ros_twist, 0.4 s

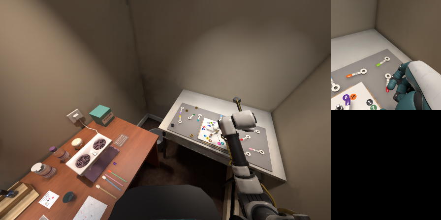R 462 -430 991, 42 4 -90, 9 -100 0, 21, tips 17 22 106, 17 72 108, 7 43 74, -10 40 66, -21 39 59. Base. Camera 72 -4 1516, 70 -1 -71, -2 -100 0

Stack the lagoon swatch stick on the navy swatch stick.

twist: {linear: {x: 0.004, y: -0.005, z: -0.004}, angular: {x: 0.00, y: 0.00, z: 0.00}}
gripper: {position: 0.021}
thumb: {thumb_x: 0.000, thumb_y: 0.000, thumb_z: 0.000}
index: {index_x: 0.000, index_y: 0.000, index_z: 0.000}
middle: {middle_x: 0.000, middle_y: 0.000, middle_z: 0.000}
ring: {ring_x: 0.000, ring_y: 0.000, ring_z: 0.000}
little: {little_x: 0.000, little_y: 0.000, little_z: 0.000}
cmd_vel: {linear: {x: 0.132, y: -0.088}, angular: {z: 0.376}}
